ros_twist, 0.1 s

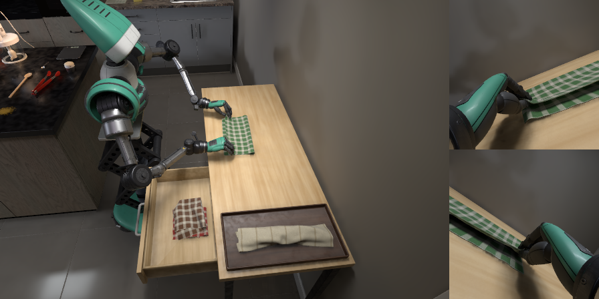R 510 -162 888, 72 3 -70, 70 0 72, 0, tips 14 42 124, 21 51 126, 2 47 125, -13 47 121, -28 49 109. L 536 117 886, 60 -38 -71, -76 1 -65, 0, tips 15 -43 124, 25 -50 125, 5 -50 126, -12 -47 122, -28 -49 109. Base. Camera 354 -1139 1863, 9 71 -70, 99 -12 0

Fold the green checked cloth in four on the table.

right_twist: {linear: {x: 0.000, y: 0.000, z: 0.000}, angular: {x: 0.00, y: 0.00, z: 0.00}}
right_gripper: {position: 0.000}
right_thumb: {thumb_x: -0.018, thumb_y: -0.160, thumb_z: 0.050}
right_index: {index_x: 0.005, index_y: 0.149, index_z: 0.040}
right_middle: {middle_x: -0.010, middle_y: 0.110, middle_z: 0.020}
right_ring: {ring_x: -0.010, ring_y: 0.080, ring_z: 0.000}
right_little: {little_x: 0.000, little_y: 0.040, little_z: 0.000}
left_twist: {linear: {x: 0.000, y: 0.000, z: 0.000}, angular: {x: 0.00, y: 0.00, z: 0.00}}
left_gripper: {position: 0.000}
left_thumb: {thumb_x: -0.010, thumb_y: 0.170, thumb_z: 0.060}
left_index: {index_x: 0.010, index_y: -0.120, index_z: 0.030}
left_middle: {middle_x: -0.010, middle_y: -0.120, middle_z: 0.030}
left_ring: {ring_x: 0.000, ring_y: -0.041, ring_z: 0.000}
left_little: {little_x: 0.000, little_y: -0.040, little_z: 0.000}
cmd_vel: {linear: {x: 0.000, y: 0.000}, angular: {z: 0.00}}
